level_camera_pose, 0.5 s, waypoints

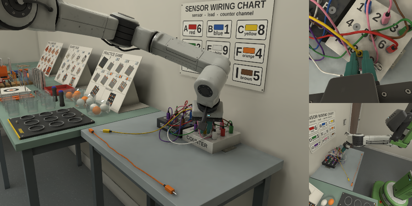R 176 349 874, 8 84 54, 99 0 -15, 11. Base. Camera 418, 0 28 96, 100 0 0
R544587469508584554599500485011 B500500500

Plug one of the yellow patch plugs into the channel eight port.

R544589469508584554599500485000
